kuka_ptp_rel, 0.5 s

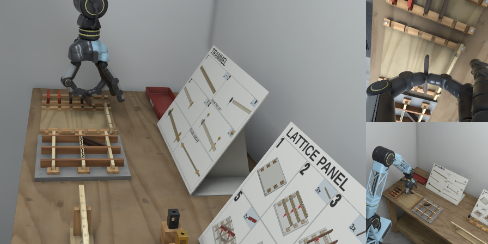R joints 14 26 6 120 -5 35 -2, 606 -84 67, 0 -1 -100, 100 -3 0, 0, tips 0 -15 158, 30 98 176, 0 9 160, -30 98 175. Torso joints 490. Camera 115 -1386 569, 51 78 -38, 86 -50 11

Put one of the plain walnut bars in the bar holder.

PTP_REL {A1 -12.68, A2 3.94, A3 -2.58, A4 -7.39, A5 1.87, A6 3.39, A7 19.71}
GRIP(0.0)
